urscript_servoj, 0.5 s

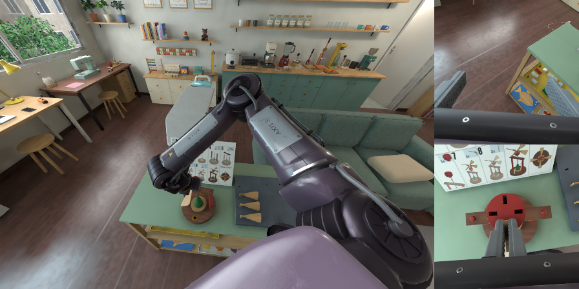R joints 103 16 -127 107 -75 -18 46, 486 -143 297, 34 -35 -87, -71 -70 0, 5. L joints -1 113 -111 141 75 1 -112, 240 398 347, 83 -2 -56, 7 -99 13, 110. Torso joints 917. Base. Head -34 43. Camera 137 -28 874, 60 -42 -69, -56 -83 2
servoj([1.8032, 0.2786, -2.2093, 1.8604, -1.3060, -0.3172, 0.8013]) # right
rq_move(243) # right
servoj([-0.0166, 1.9696, -1.9348, 2.4581, 1.3012, 0.0170, -1.9617]) # left
rq_move(0) # left
set_torso([0.917])
set_base([0.000, 0.000, 0.0000])
set_head([-0.5961, 0.7522])

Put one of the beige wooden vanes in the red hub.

servoj([1.8008, 0.2833, -2.2097, 1.8597, -1.2995, -0.3131, 0.7940]) # right
rq_move(208) # right
servoj([-0.0172, 1.9706, -1.9366, 2.4587, 1.3035, 0.0192, -1.9615]) # left
set_base([0.000, 0.000, 0.0002])
set_head([-0.5937, 0.7526])
